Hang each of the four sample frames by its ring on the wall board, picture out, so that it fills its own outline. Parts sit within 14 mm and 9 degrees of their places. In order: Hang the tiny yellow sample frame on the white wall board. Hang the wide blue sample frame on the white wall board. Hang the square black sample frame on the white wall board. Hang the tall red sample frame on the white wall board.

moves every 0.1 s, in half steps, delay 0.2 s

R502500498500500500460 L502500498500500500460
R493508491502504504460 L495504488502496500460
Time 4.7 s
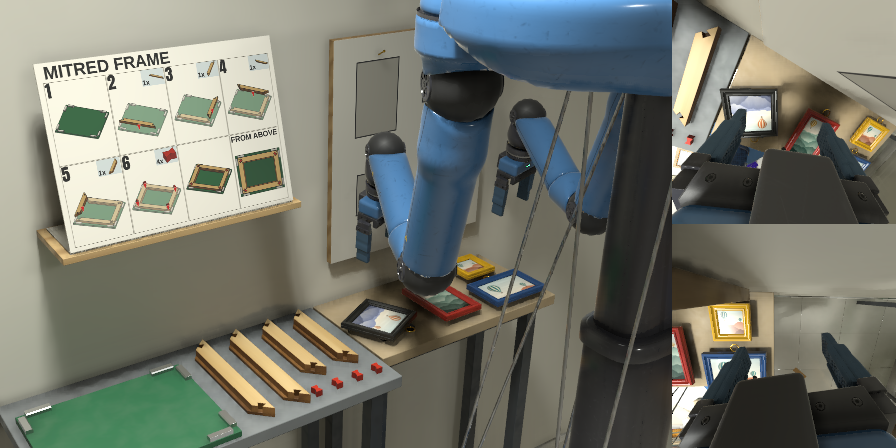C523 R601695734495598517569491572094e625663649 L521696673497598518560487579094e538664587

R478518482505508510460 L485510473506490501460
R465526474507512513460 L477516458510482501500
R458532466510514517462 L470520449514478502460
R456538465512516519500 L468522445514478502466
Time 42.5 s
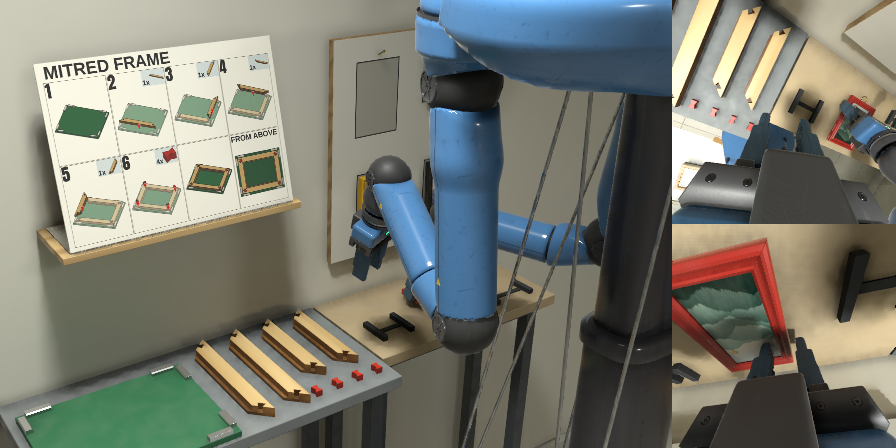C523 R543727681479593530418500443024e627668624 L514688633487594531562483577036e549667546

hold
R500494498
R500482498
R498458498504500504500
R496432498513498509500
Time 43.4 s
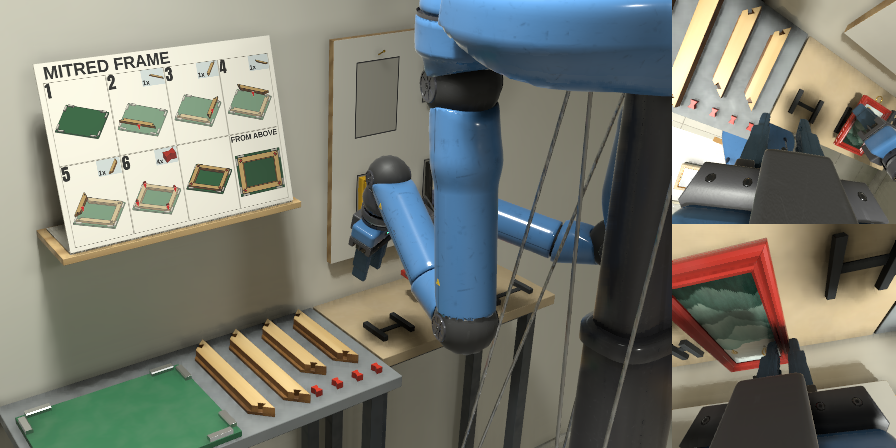C523 R542712681472588539418500443015e631668621 L514688633487594531562483577036e549667546

hold
hold
hold
R498478496509500505500
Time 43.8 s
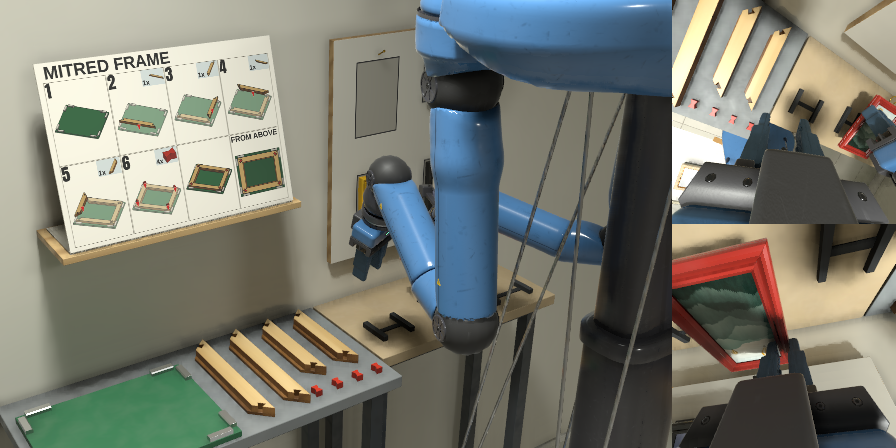C523 R541708681469585543418499443015e632668620 L514688633487594531562483577036e549667546

R493452493517500510500
R489430491524500516500
R487416491528500519500
R487412491528500521500
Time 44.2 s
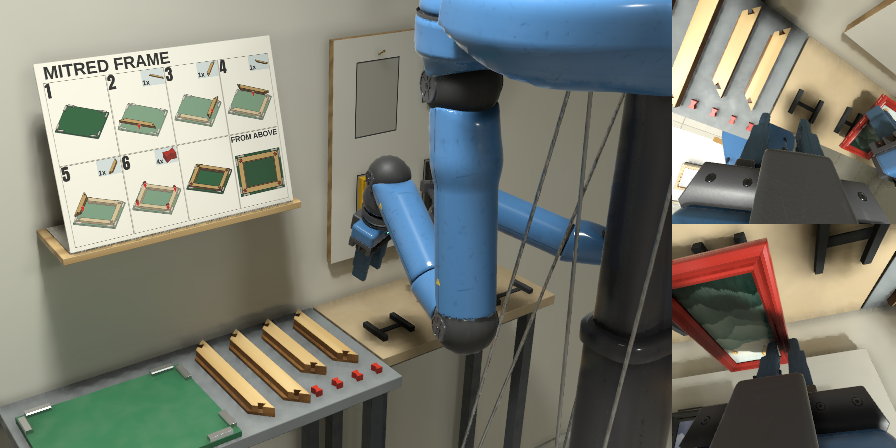C523 R540701680465579550418500443015e635668619 L514688633487594531562483577036e549667546

R485410492528498521500
R485410492530498521500
R485410492530500521500
R483408492530500521500
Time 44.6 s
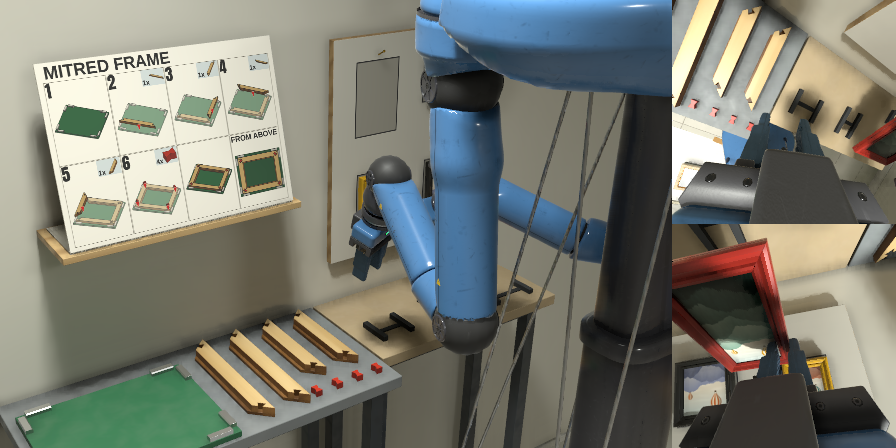C523 R537681679453560565419499442015e640668618 L514688633487594531562483577036e549667546

R481406494530500521500
R479408494530500521500
R479410492530500521500
R481410492530500521500
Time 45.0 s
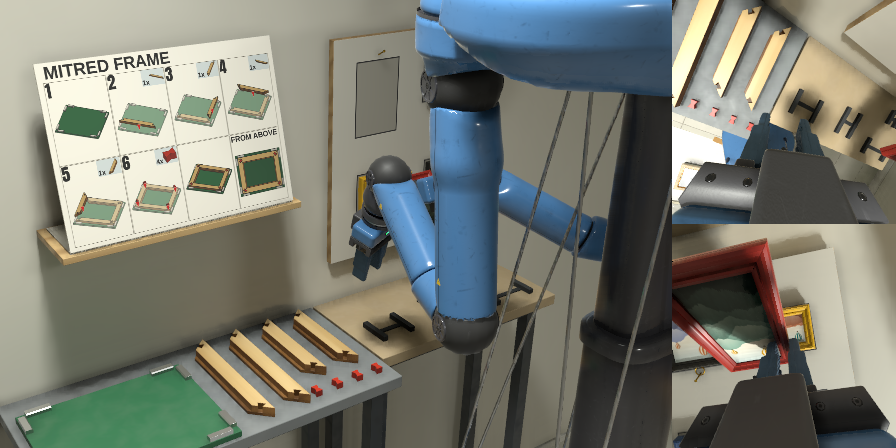C523 R533661677446536576418500442015e639668619 L514688633487594531562483577036e549667546

R481412494530500521500
R479412494530500521500
R479414494530500521500
R477414496530500521500
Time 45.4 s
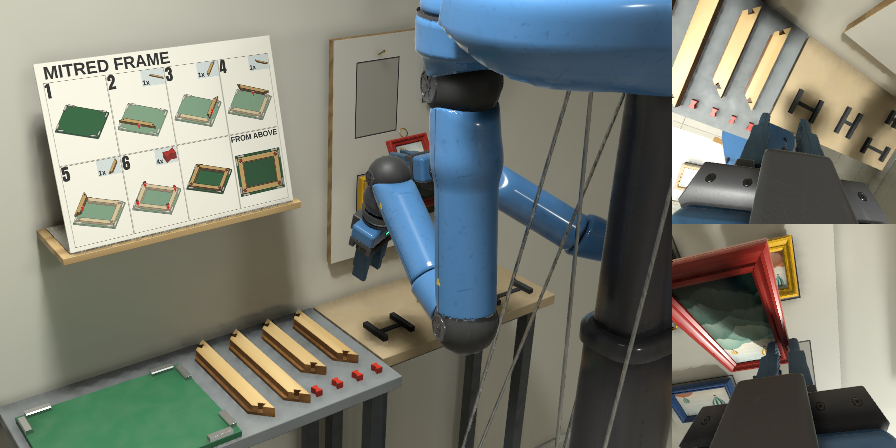C523 R528641677442509581418500442015e635668620 L514688633487594531562483577036e549667546

R474414499530500521500
R472412501530502521500
R470410501528502519500
R474426503524500516500
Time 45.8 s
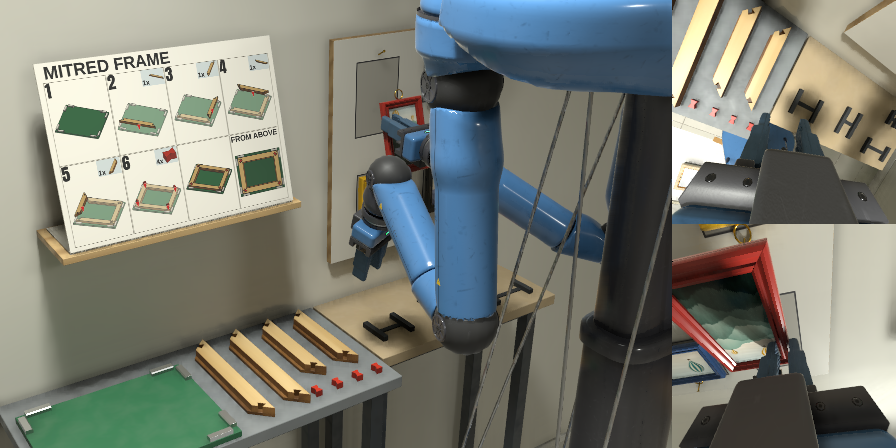C523 R523622677444482581418501443015e627668621 L514688633487594531562483577036e549667546

R483446506517500512500
R492470503 L502500498
hold
R502498496502498500500
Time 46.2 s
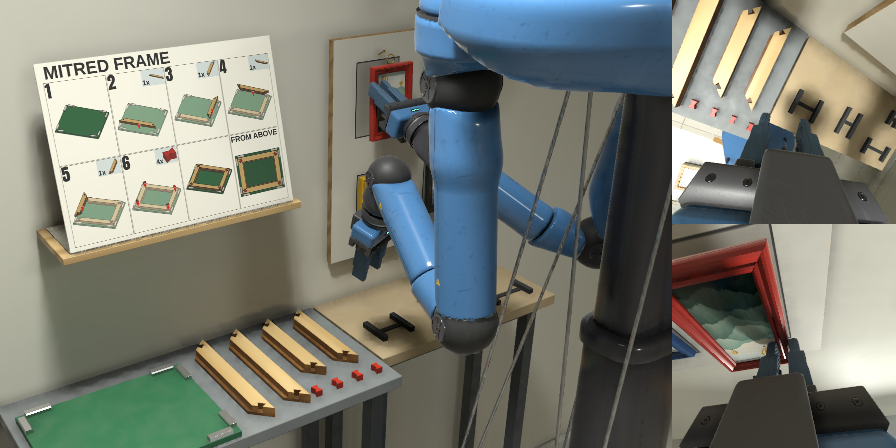C523 R517608678447464577418500443015e619667622 L514688633487594531562483577036e549667546

hold
hold
R499500508
R496500517498502502500
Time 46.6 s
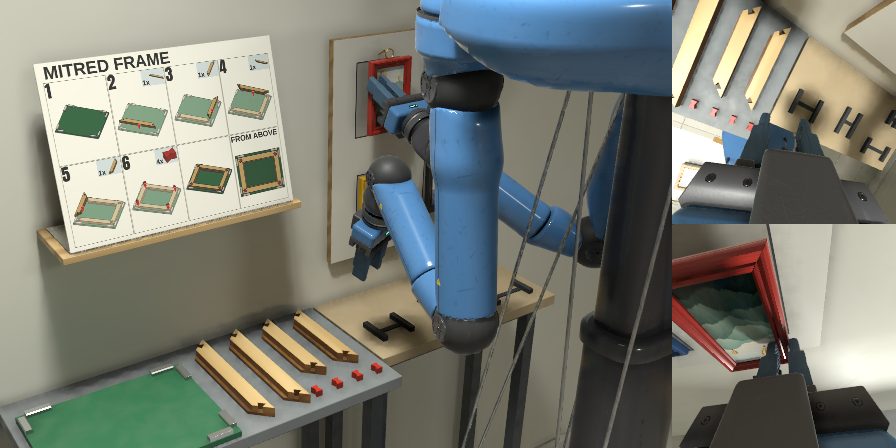C523 R517607678446463576418501443015e619667622 L514688633487594531562483577036e549667546

R494500519
R492502515
R491502513
R493504511
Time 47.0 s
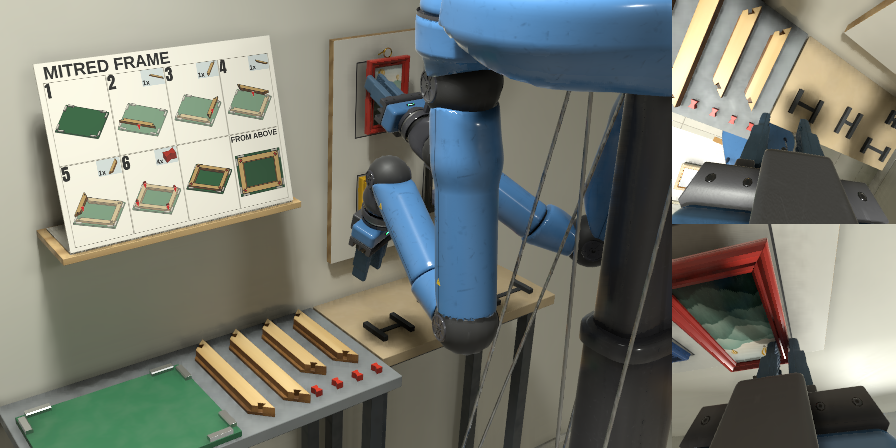C523 R516608682447463577418500443015e617667623 L514688633487594531562483577036e549667546

R493508509
R495510509
R497512506
R496510504
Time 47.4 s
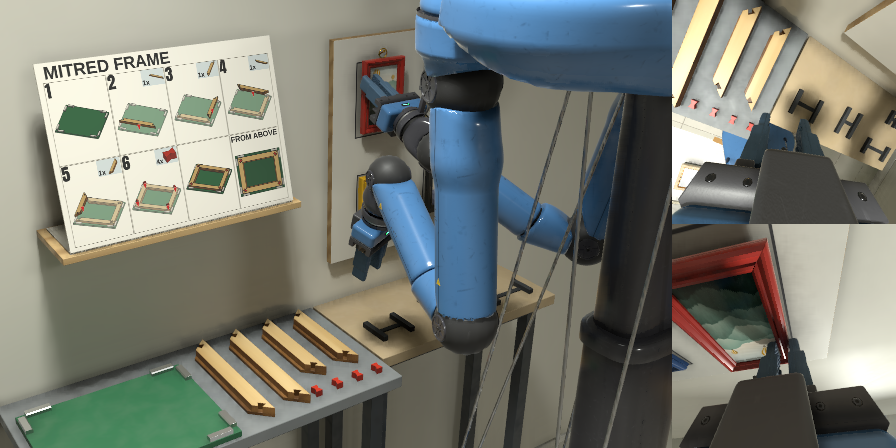C523 R514609684447463577418500443015e615666624 L514688633487594531562483577036e549667546

hold
hold
hold
hold
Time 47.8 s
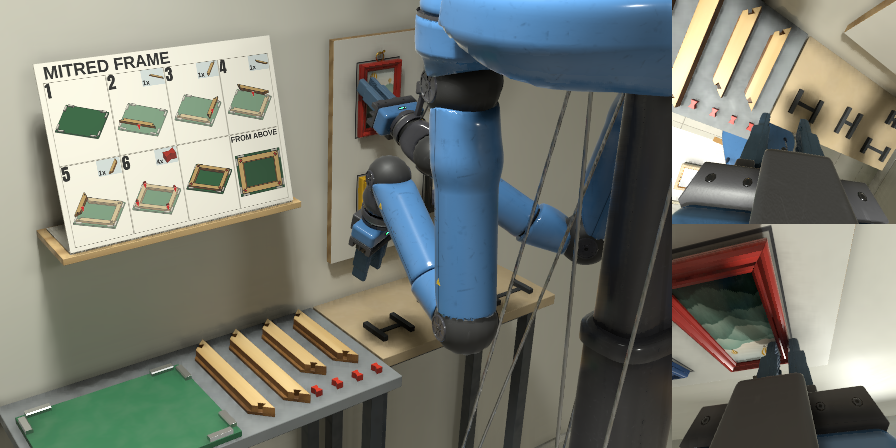C523 R513611686447464577418500443015e615666624 L514688633487594531562483577036e549667546

hold
R504500496
R506500495
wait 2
R504500496500500500515
hold
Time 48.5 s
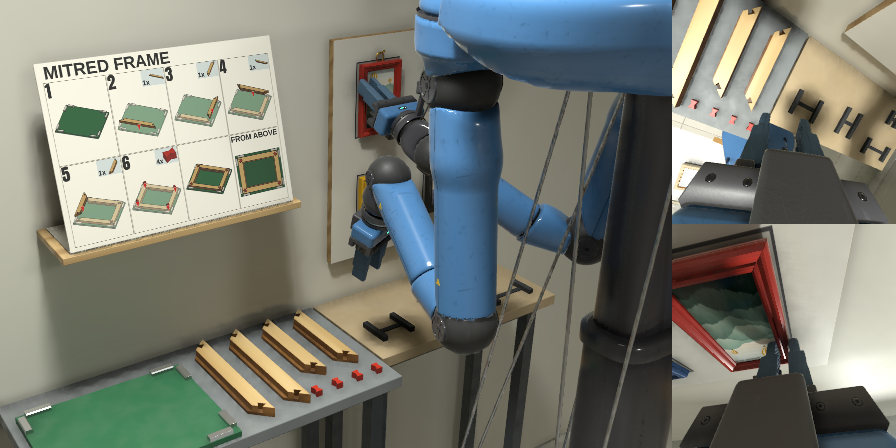C523 R513611686447464577418500443015e616666624 L514688633487594531562483577036e549667546

hold
hold
R502498498
hold
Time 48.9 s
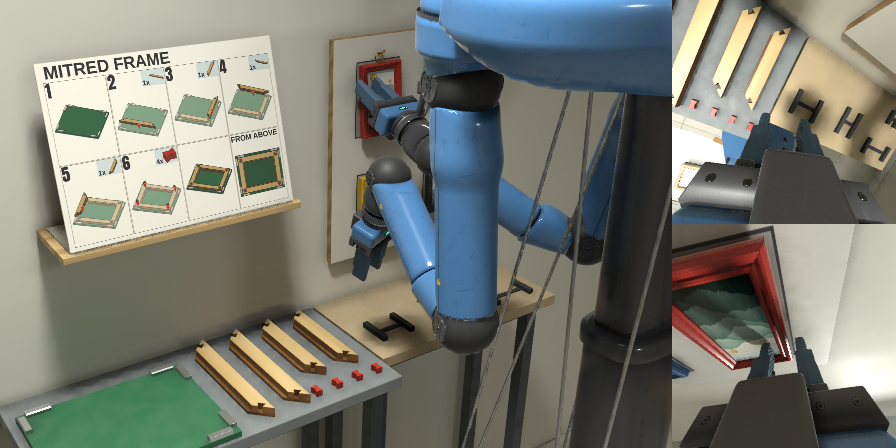C523 R513611685447464577418500443030e616666624 L514688633487594531562483577036e549667546

R507500491500500502510
R516500480
R526500465
R537500452
R545502447
